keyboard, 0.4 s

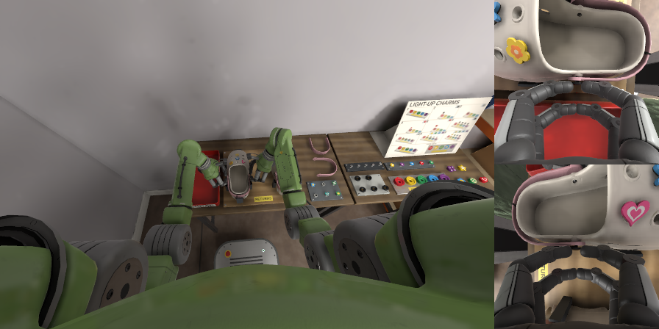R 32 726 347, -39 89 -23, -9 21 97, 10, tips 19 -13 130, 18 13 131, -18 6 129, -18 -6 129. L -116 725 335, 38 92 -3, 10 -7 -99, 10, tips 19 13 131, 18 -13 131, -18 -6 129, -18 6 130. Base. Head -5 60. Camera 780, 0 87 50, 100 0 0

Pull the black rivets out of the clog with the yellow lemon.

R> d17 f1 w2 i2 l2 x10 thumb 0 -1 0 index 0 2 1 middle 0 3 2 ring 0 -3 2 L> a31 r2 s6 i1 j3 x10 thumb 0 1 0 index 0 -4 2 middle 0 -2 1 ring 0 2 1
